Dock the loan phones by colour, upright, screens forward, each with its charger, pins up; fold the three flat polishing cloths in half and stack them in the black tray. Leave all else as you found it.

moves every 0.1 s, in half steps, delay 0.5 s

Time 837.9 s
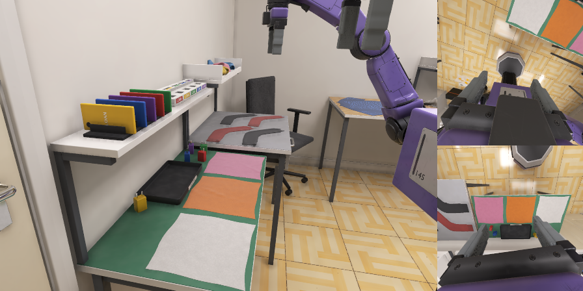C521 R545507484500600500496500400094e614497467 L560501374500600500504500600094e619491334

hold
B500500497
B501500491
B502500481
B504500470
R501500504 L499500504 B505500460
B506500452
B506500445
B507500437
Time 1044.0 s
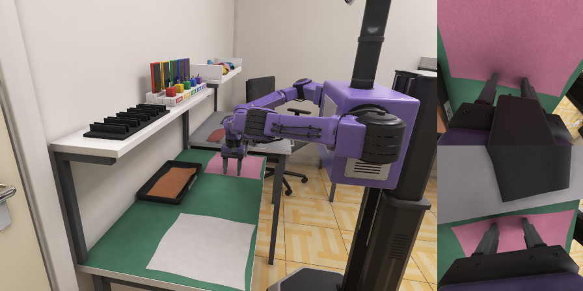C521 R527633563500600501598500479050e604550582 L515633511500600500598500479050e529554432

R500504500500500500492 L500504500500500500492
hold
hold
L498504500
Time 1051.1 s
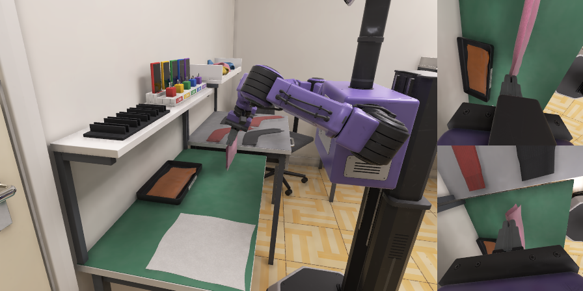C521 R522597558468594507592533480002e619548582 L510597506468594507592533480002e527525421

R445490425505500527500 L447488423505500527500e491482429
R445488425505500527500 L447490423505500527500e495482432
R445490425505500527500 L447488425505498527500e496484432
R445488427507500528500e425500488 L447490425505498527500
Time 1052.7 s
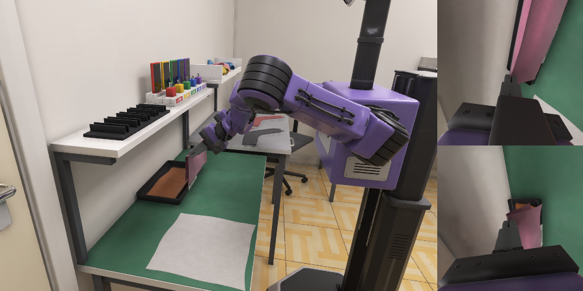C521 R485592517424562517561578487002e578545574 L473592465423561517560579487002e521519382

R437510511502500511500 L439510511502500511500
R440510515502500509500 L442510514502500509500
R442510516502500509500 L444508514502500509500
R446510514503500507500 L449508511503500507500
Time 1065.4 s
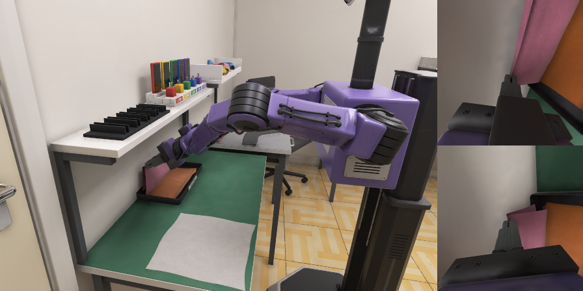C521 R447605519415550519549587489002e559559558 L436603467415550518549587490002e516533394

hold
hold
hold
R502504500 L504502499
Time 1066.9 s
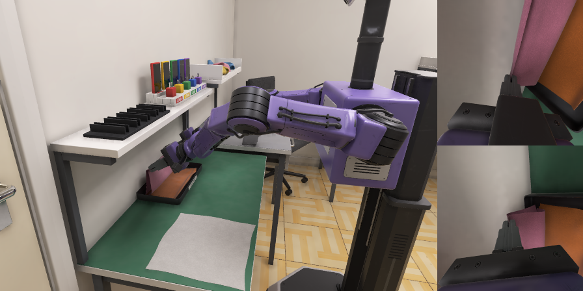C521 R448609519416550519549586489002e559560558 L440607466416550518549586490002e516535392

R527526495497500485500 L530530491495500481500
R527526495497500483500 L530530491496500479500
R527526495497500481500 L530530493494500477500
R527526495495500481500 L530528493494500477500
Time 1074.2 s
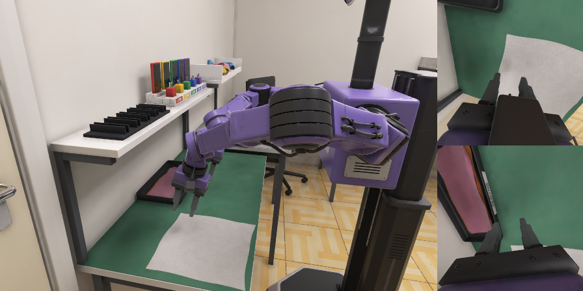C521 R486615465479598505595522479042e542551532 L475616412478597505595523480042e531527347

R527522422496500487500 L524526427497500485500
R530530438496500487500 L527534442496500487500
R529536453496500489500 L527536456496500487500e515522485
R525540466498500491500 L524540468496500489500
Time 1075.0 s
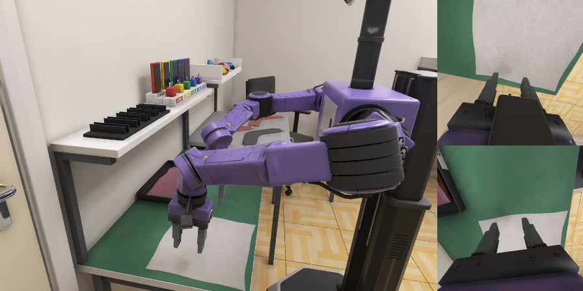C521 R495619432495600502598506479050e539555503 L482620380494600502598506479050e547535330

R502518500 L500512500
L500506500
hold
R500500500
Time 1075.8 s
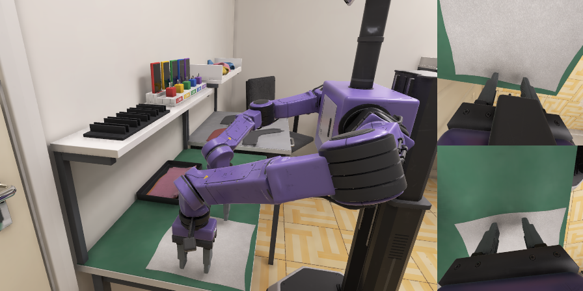C521 R499629426501600500598500479050e541561498 L486629375500600499598500479050e547538329

R500512500 L500512502
R500516500498498502500 L498516502502498498500
R502516500 L498516502
R502516500 L500516502
R500514500 L500514502
R500512500 L500512500
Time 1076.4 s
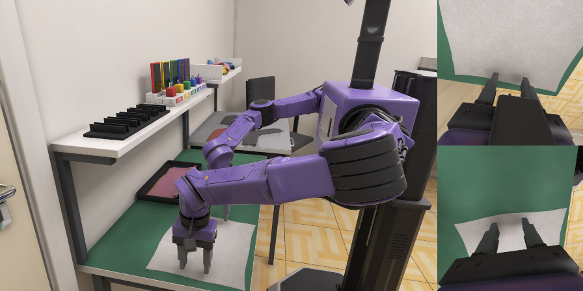C521 R499629426500600500598500479050e541561498 L486629375500600499598500479050e547538329

R500508500 L500508500
R500506500 L500506500
hold
hold
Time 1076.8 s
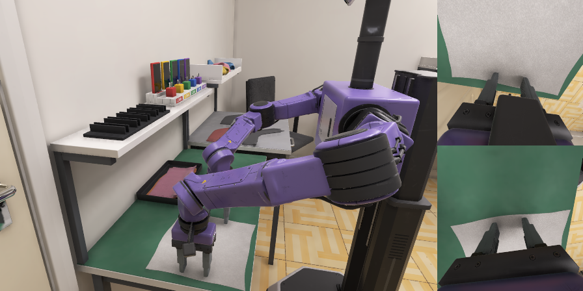C521 R499632426500600499598500480050e541563498 L486632375500600500598500480050e545538330

hold
R500506500500500500491 L500506500500500500490
L500506500500500500490
L500506500500500500503
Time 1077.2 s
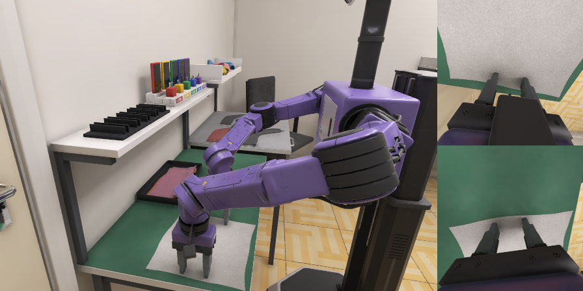C521 R499633426500600499598500479050e541563498 L486633375500600500598500479050e545539330

hold
R500506500500500500495 L500506500500500498493
L502506500500500498490
hold
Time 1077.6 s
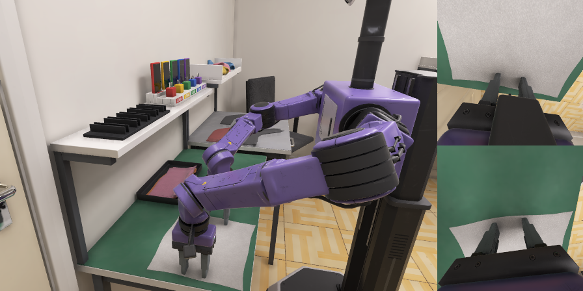C521 R499633426500600499598500479042e541563497 L486633375500600500598500479041e545539330

L502506500502500500503
R498506502500500500492 L502506500502500500496
hold
hold
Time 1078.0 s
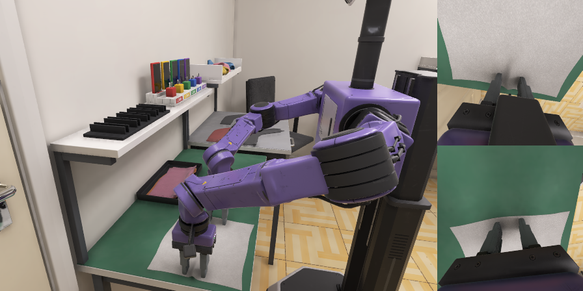C521 R499633426500600499598500479037e541564497 L486633375500600500598500479034e544539331

L498506500
R498506500500500500494 L498506500500500500492
hold
hold
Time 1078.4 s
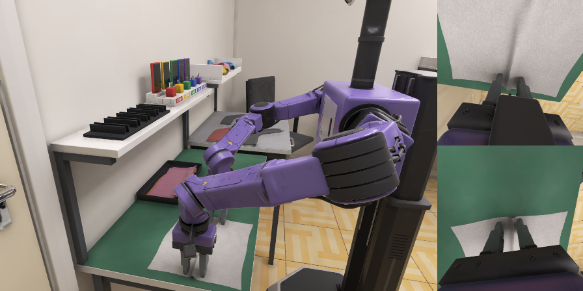C521 R499633426500600500598500479030e541564498 L486633375500600500598500479031e545539330

hold
R498506500500500500492 L498506500500500498493
hold
hold
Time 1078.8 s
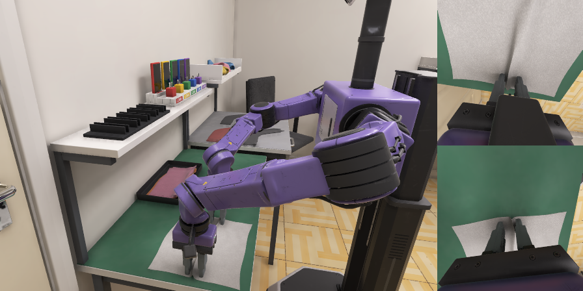C521 R499633426500600500598500479025e541564497 L486633375500600500598500479024e545539330

hold
R498506502500500500492 L500506500502500500493
hold
R498506502
hold
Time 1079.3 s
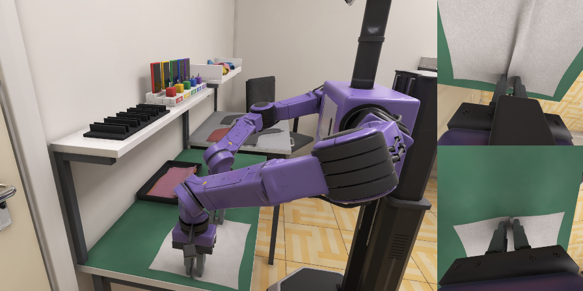C521 R499633426500600500598500479018e541563497 L486633375500600500598500479017e544538331

R498506502500500500495 L500506498500500500496
hold
R498506502500500500503
hold
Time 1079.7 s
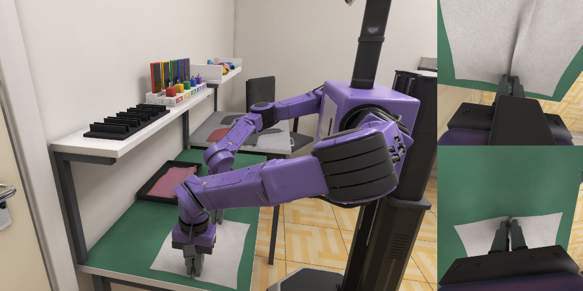C521 R499633426500600500598500479012e541563497 L486633375500600500598500479011e545539330

R498506502500500500495
hold
hold
hold
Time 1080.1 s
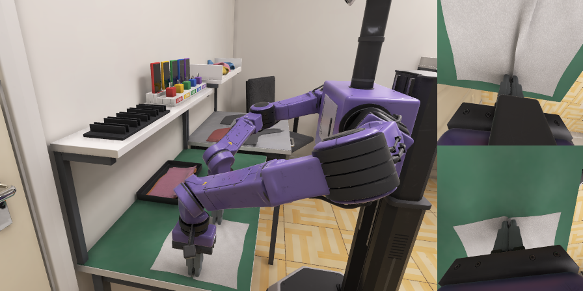C521 R500633426500600500598500479005e541564497 L486633375499600500598501479006e545539330

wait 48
R498500502 L500500500
R500492500 L500492500
R500482500 L500484500498500498500
R500474500 L500474500498500498495
R500468500 L502468500
R500466500502502500500 L502466500
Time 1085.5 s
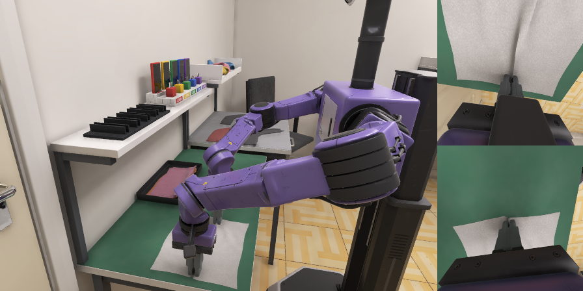C521 R500633426500600499598500479002e541564497 L486633375499600501598501479006e545539330

R500464500 L500464500500500500500
R500462500502500502500 L500462500500500502500e516502489
R500456502501500506500 L500456500501500504500
R500452502502500509500 L500452502502500509500
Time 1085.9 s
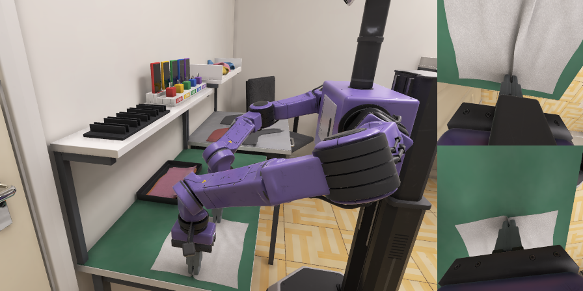C521 R499631426500600500598500479002e541562498 L486631375500600500598500479002e545538330

R498444502504500513500 L498444502504500513500
R498440502503500515500 L500442502503500515500
R497438504505500519500 L498438502503500517500
R497438506505500519500 L497438506503500519500
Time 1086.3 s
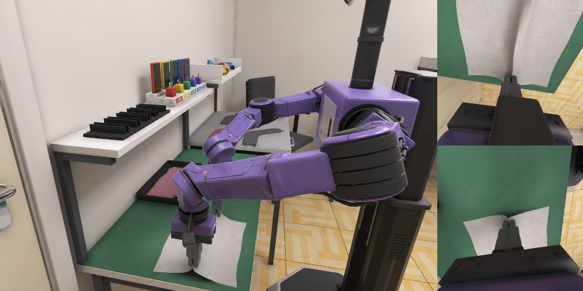C521 R499625426499600500598501479002e540559498 L486625375500600500598500479002e547537329

R496438511504500521500 L494438511504500521500
R493438515504500521500 L493438515504500523500
R493440517504500521500 L493442517506500523500
R493446517506500522500 L495446517504500521500
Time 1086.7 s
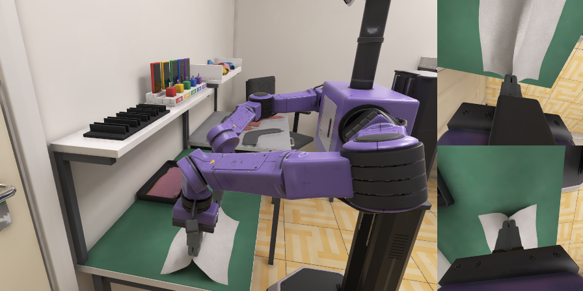C521 R499617426493600502597507479002e539554501 L485616375494600502598506479002e553538325

R495458513505500517500 L495458515505500517500
R496470509504500513500 L496468511
L497482507501500506500
R499492504
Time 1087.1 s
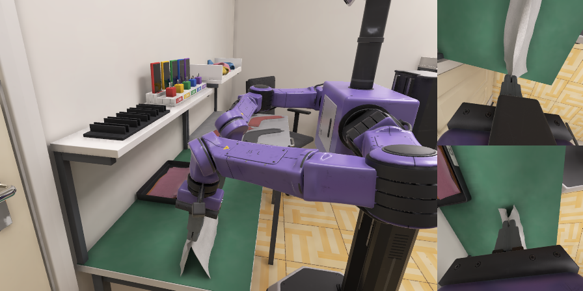C521 R498606427481598504596519479002e539547504 L485606377482598504596518480002e559541322

hold
hold
R500500500
hold
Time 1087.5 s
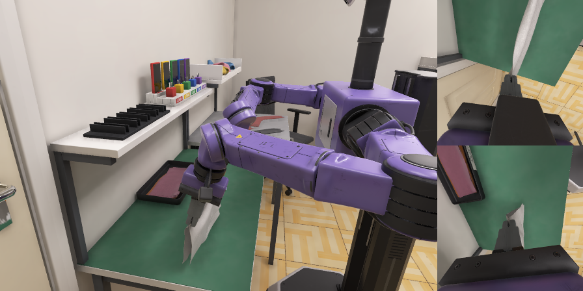C521 R497598430471595506593530480002e539541506 L484598379472596506594529480002e562544320

hold
hold
hold
hold
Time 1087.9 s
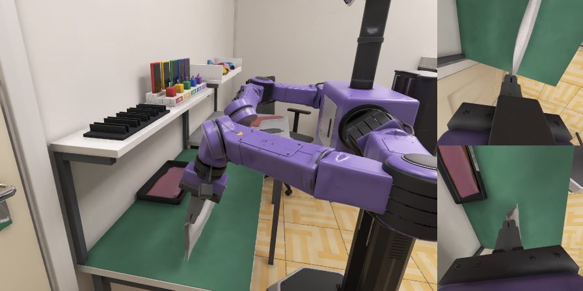C521 R497597430470595507593531480002e539541507 L483597379471595506593530480002e562544320

hold
hold
hold
L502500500
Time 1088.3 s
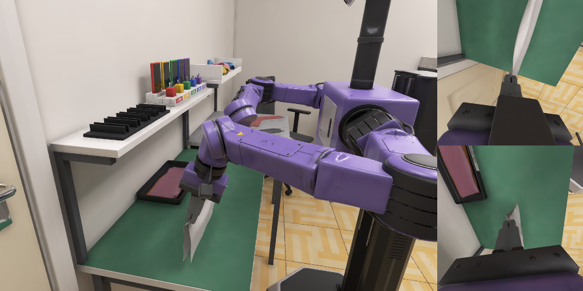C521 R497597430470595507593531480002e539541507 L483597379471595506593530480002e562544320

hold
hold
L500500500
hold
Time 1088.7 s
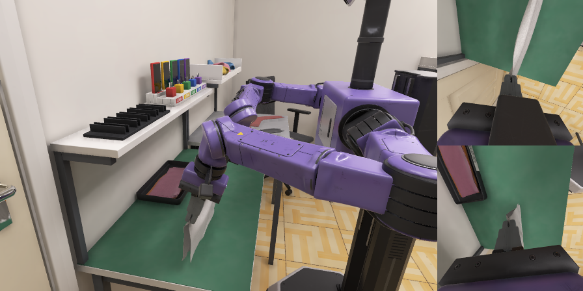C521 R497597430470595507593531480002e539541507 L484597379471595506593530480002e562544320

hold
hold
R500498508500500502500 L500498508502500502500
R499498518501500504500 L499498518501500504500
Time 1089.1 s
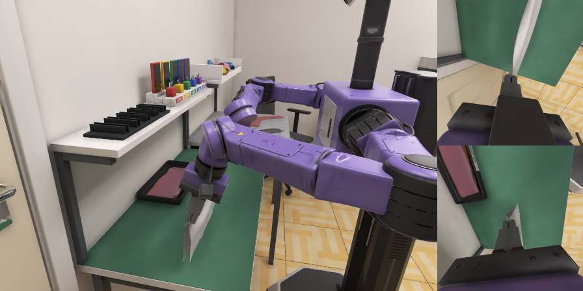C521 R497597430470595507593531480002e539541507 L484597379471595506593530480002e562544320

R496496534502500509500 L498496534502500509500
R495496550502500511500 L497496550502500511500
R493494568504500513500 L496494566503502515500
R491494580503500517500 L495492579505502519500
